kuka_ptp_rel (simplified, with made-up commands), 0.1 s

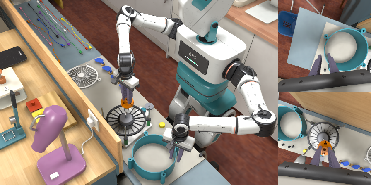R joints 118 20 -112 86 -62 82 -132, 486 -84 203, -1 0 -100, 18 -98 0, 26. L joints 107 53 -111 101 -81 81 -107, 466 279 119, 0 0 -100, 47 -88 0, 26. Torso joints 343. Base. Camera 1010 739 1272, -41 -56 -72, -81 58 1

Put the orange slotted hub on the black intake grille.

R: PTP_REL {A1 -0.95, A2 -1.32, A3 -0.03, A4 -1.96, A5 -0.21, A6 -0.20, A7 -0.29}
R: GRIP(17.8)
